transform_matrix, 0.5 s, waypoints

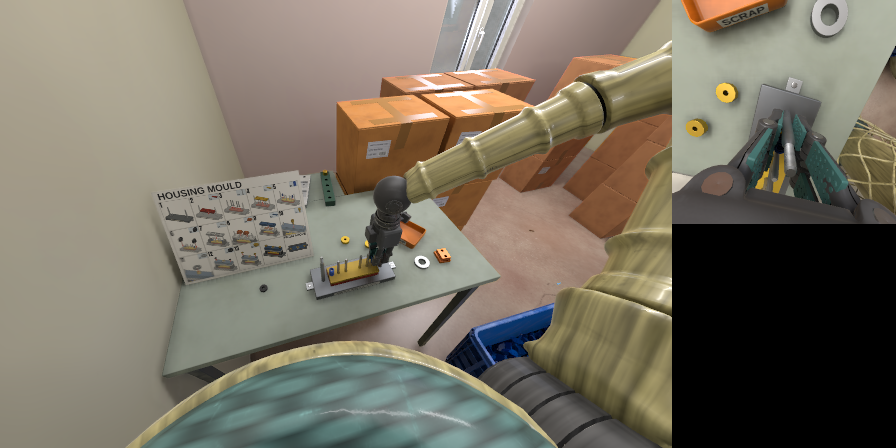R 485 -233 75, 0 0 -100, -100 -5 0, 14. Base. Head -13 46. Camera 128 -19 624, 68 -16 -72, -23 -97 0
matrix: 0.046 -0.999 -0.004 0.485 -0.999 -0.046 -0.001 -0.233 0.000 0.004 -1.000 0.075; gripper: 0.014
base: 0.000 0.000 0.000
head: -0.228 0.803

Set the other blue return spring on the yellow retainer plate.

matrix: 0.044 -0.999 -0.002 0.485 -0.999 -0.044 0.000 -0.233 0.000 0.002 -1.000 0.065; gripper: 0.008
